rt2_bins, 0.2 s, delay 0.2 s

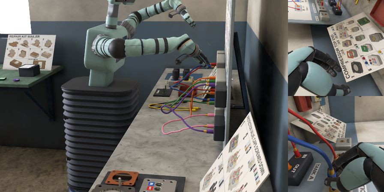R 604 -278 274, 62 18 -76, -2 98 21, 8, tips 11 27 105, 18 47 105, 3 49 105. L 471 465 385, 58 21 -79, -35 94 0, 28, tips 13 -19 105, 18 -59 105, 3 -60 105. Base. Camera 688 -2131 659, -20 94 -28, 98 20 -2

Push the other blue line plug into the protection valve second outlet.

0 128 128 128 128 128 128 255 128 128 128 128 128 128 128 128 128 128 128 128 128 128 128 168 128 128 128 128 128 128 128 128 128 128 128 128
